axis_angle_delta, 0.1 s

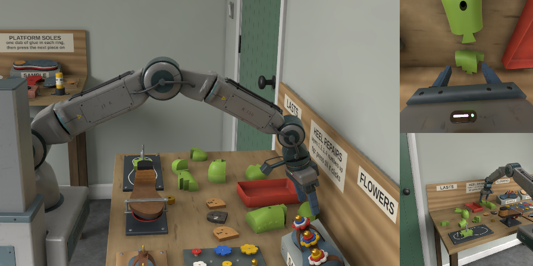R 111 -734 56, 9 -30 -95, 97 25 1, 73. Base. Camera -1253 -422 709, 95 -1 -32, -1 -100 2

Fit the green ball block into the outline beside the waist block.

position: 0.0 0.0 -1.9; rotation: -1.00 0.00 0.00 0.5
base: 0.0 0.0 0.0
